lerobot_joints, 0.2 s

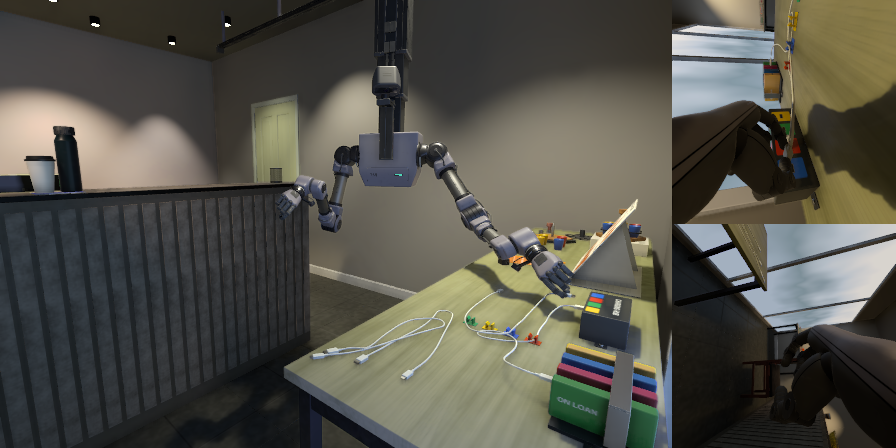R joints 5 10 131 0 -74 -37, 510 -346 1030, 46 -50 -73, 84 51 18, 16, tips 15 25 108, 23 68 109, 5 44 74, -11 40 66, -27 38 59. L joints 21 31 58 -1 -22 -25, 606 655 875, 28 73 -63, -96 27 -12, 4, tips 16 -31 108, 22 -57 110, 5 -45 63, -12 -43 56, -28 -41 51. Torso joints 470. Base. Camera 1714 360 1239, -92 -35 -16, -36 93 0
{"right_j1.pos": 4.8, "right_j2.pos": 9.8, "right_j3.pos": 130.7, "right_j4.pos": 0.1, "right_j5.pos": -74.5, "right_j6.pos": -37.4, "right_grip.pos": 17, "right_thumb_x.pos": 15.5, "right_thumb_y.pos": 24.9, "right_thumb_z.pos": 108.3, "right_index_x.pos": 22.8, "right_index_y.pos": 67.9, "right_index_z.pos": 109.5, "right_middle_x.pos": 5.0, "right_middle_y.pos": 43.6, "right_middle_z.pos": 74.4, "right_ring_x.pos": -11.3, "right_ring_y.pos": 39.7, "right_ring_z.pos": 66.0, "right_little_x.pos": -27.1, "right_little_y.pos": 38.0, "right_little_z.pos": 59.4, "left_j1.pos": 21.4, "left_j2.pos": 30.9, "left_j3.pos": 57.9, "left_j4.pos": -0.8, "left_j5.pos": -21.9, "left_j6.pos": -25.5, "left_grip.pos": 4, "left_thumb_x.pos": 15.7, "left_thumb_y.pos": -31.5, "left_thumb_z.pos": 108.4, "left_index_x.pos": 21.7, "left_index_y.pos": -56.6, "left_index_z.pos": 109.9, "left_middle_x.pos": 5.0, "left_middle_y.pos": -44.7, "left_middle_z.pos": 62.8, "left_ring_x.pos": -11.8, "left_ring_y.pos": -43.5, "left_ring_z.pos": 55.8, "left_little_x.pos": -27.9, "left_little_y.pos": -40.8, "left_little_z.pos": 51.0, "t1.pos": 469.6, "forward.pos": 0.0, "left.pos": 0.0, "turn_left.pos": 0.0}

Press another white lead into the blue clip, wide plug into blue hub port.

{"right_j1.pos": 4.8, "right_j2.pos": 9.8, "right_j3.pos": 130.7, "right_j4.pos": 0.2, "right_j5.pos": -74.5, "right_j6.pos": -37.3, "right_grip.pos": 16, "right_thumb_x.pos": 15.4, "right_thumb_y.pos": 24.8, "right_thumb_z.pos": 108.3, "right_index_x.pos": 22.7, "right_index_y.pos": 68.0, "right_index_z.pos": 109.5, "right_middle_x.pos": 5.0, "right_middle_y.pos": 42.8, "right_middle_z.pos": 74.6, "right_ring_x.pos": -11.4, "right_ring_y.pos": 39.6, "right_ring_z.pos": 66.0, "right_little_x.pos": -26.9, "right_little_y.pos": 38.0, "right_little_z.pos": 59.5, "left_j1.pos": 25.5, "left_j2.pos": 31.1, "left_j3.pos": 51.6, "left_j4.pos": 7.2, "left_j5.pos": -20.5, "left_j6.pos": -33.4, "left_grip.pos": 0, "left_thumb_x.pos": 18.7, "left_thumb_y.pos": -47.5, "left_thumb_z.pos": 100.9, "left_index_x.pos": 20.7, "left_index_y.pos": -41.1, "left_index_z.pos": 99.4, "left_middle_x.pos": 5.0, "left_middle_y.pos": -44.6, "left_middle_z.pos": 62.9, "left_ring_x.pos": -11.9, "left_ring_y.pos": -43.5, "left_ring_z.pos": 55.9, "left_little_x.pos": -27.9, "left_little_y.pos": -40.8, "left_little_z.pos": 51.1, "t1.pos": 469.6, "forward.pos": 0.0, "left.pos": 0.0, "turn_left.pos": 0.0}
